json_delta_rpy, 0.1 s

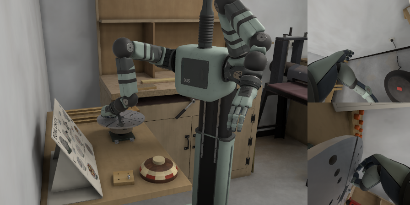R 300 -390 112, -66 -42 -62, 54 -84 0, 2, tips 14 27 90, 15 47 92, 6 37 58, -8 35 51. L 416 352 318, -1 1 -100, -98 -18 0, 81, tips 13 31 88, 18 -110 90, 4 -111 90, -11 -111 88. Base. Camera 1191 690 654, -71 -63 -32, -66 75 1

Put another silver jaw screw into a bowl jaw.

{"right": {"position": {"x": 0.8, "y": -0.4, "z": -0.2}, "grip": 0.00}}
